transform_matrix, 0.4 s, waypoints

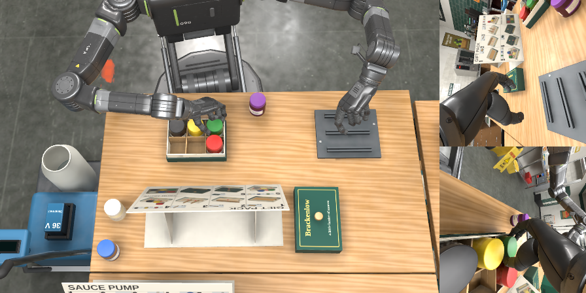R 448 -3 77, 38 32 -87, -65 76 -1, 44, tips 14 16 124, 24 75 126, 6 75 125, -10 43 56, -22 42 51. L 560 399 170, 46 16 -87, -34 94 -1, 60, tips 15 -9 124, 24 -84 126, 6 -84 125, -10 -40 66, -21 -39 59. Base. Camera 1119 -21 1530, -38 1 -93, 16 99 -5
right matrix: -0.654 -0.654 0.381 0.448 -0.571 0.757 0.319 -0.003 -0.497 -0.009 -0.868 0.077; gripper: 0.044; thumb: 0.014 0.016 0.124; index: 0.024 0.075 0.126; middle: 0.006 0.075 0.125; ring: -0.010 0.043 0.056; little: -0.022 0.042 0.051
left matrix: -0.820 -0.335 0.464 0.560 -0.295 0.942 0.159 0.399 -0.491 -0.007 -0.871 0.170; gripper: 0.060; thumb: 0.015 -0.009 0.124; index: 0.024 -0.084 0.126; middle: 0.006 -0.084 0.125; ring: -0.010 -0.040 0.066; little: -0.021 -0.039 0.059
base: 0.000 0.000 0.000

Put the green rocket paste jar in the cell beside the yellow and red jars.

right matrix: -0.654 -0.654 0.381 0.448 -0.571 0.757 0.318 -0.003 -0.496 -0.010 -0.868 0.084; gripper: 0.049; thumb: 0.015 0.013 0.124; index: 0.024 0.078 0.126; middle: 0.006 0.078 0.126
left matrix: -0.820 -0.335 0.464 0.560 -0.295 0.942 0.159 0.399 -0.490 -0.007 -0.872 0.169; little: -0.022 -0.039 0.059
